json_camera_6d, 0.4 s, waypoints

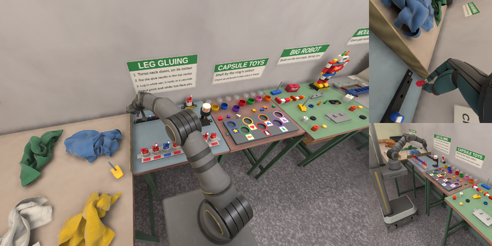R -283 -57 810, 3 24 97, -100 -6 5, 0, tips 13 30 104, 13 50 106, 5 37 57. Base. Head -15 48. Camera 1442, 0 -67 -74
{"arm": {"position": [-0.283, -0.057, 0.810], "rotation": [-0.067, 0.969, -0.238, -0.997, -0.058, 0.046], "gripper": 0.000, "thumb": [0.013, 0.030, 0.104], "index": [0.013, 0.050, 0.106], "middle": [0.005, 0.037, 0.057]}, "base": [0.000, 0.000, 0.000], "head": [-0.264, 0.839]}

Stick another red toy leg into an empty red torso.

{"arm": {"position": [-0.269, -0.061, 0.753], "rotation": [-0.007, 0.971, -0.239, -1.000, -0.007, 0.002], "gripper": 0.000, "thumb": [0.014, 0.036, 0.103], "index": [0.014, 0.044, 0.104], "middle": [0.005, 0.037, 0.057]}, "base": [0.000, 0.000, 0.000], "head": [-0.263, 0.839]}
